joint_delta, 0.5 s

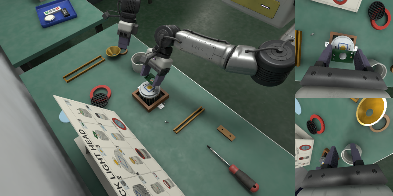R joints 84 56 -88 108 68 -70 -75, 573 -280 947, 42 7 -91, -68 -63 -37, 36. L joints 85 8 -91 84 55 -81 -101, 611 -51 940, 51 0 -86, 0 -100 0, 62. Torso joints 282. Base. Camera 917 358 1537, -32 -47 -82, -76 64 -7

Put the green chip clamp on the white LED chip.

R500500500500499500500500 L477490490450481540480496
